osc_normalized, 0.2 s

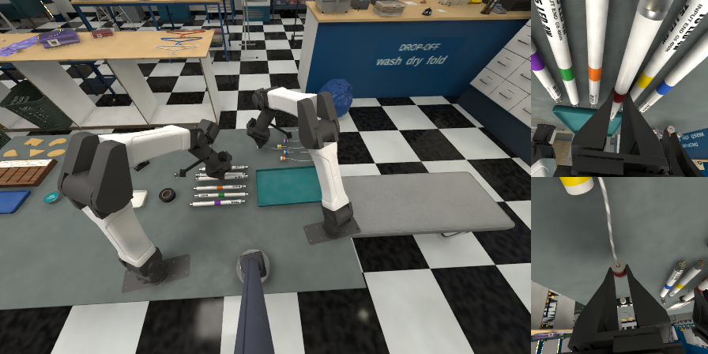R 499 -132 858, 5 45 -89, -99 15 2, 18. L 359 65 857, -4 -43 -90, 99 -16 4, 15. Camera -90 -17 1454, 56 -13 -82, -23 -97 0

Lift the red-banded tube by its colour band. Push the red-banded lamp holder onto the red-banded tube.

[0.008, 0.000, 0.141, 0.002, -0.018, 0.018, 0.80, -0.035, -0.014, 0.189, -0.041, -0.201, 0.006, 0.88]
